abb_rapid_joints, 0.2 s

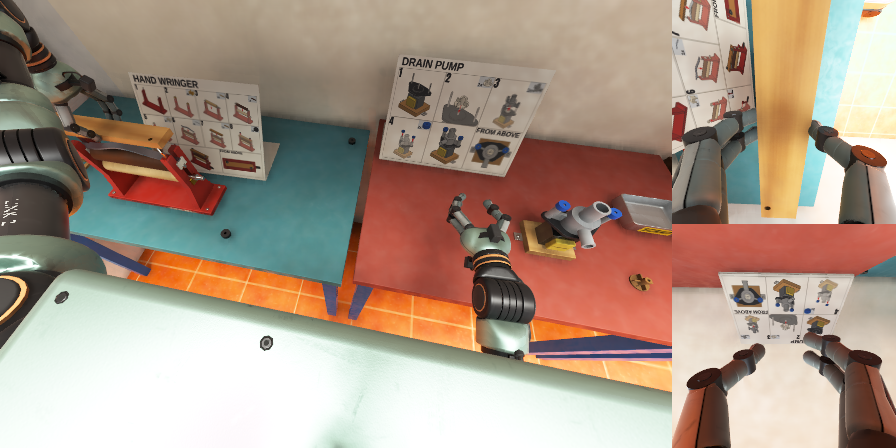R joints -28 4 137 -1 -30 -89, 484 -240 227, 98 1 -20, -3 100 -6, 42, tips 0 -30 146, 12 29 146, -12 29 147. L joints 64 50 39 22 -110 -39, 505 683 279, 1 0 -100, -100 0 -1, 49, tips 0 33 145, 12 -33 146, -12 -33 147. Torso joints 749. Base. Camera 118 14 692, 48 9 -87, 19 -98 0
T_ROB_R: MoveAbsJ [-28.5,3.7,136.8,-0.6,-29.5,-89.4], vmax, fine, tool0;
T_ROB_R: g_MoveTo 41.6;
T_ROB_R: Set_thumb [0.0,-29.7,145.7];
T_ROB_R: Set_index [11.5,29.0,146.3];
T_ROB_R: Set_middle [-11.5,29.0,146.8];
T_ROB_L: MoveAbsJ [63.6,49.6,39.4,21.6,-109.9,-38.9], vmax, fine, tool0;
T_ROB_L: g_MoveTo 49.1;
T_ROB_L: Set_thumb [0.0,33.2,144.8];
T_ROB_L: Set_index [11.5,-33.0,146.4];
T_ROB_L: Set_middle [-11.5,-33.0,146.6];
Set_torso [748.6];
Set_base [0.0,0.0,0.0];

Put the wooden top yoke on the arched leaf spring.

T_ROB_R: MoveAbsJ [-28.5,3.9,136.8,-0.7,-29.4,-89.1], vmax, fine, tool0;
T_ROB_R: g_MoveTo 42.2;
T_ROB_R: Set_thumb [0.0,-30.0,145.7];
T_ROB_R: Set_index [11.5,28.8,146.3];
T_ROB_R: Set_middle [-11.5,29.6,146.6];
T_ROB_L: MoveAbsJ [62.3,49.7,39.6,22.7,-109.0,-38.5], vmax, fine, tool0;
T_ROB_L: g_MoveTo 34.3;
T_ROB_L: Set_thumb [0.0,-6.3,128.1];
T_ROB_L: Set_index [11.5,-1.0,136.3];
T_ROB_L: Set_middle [-11.5,-0.9,136.6];
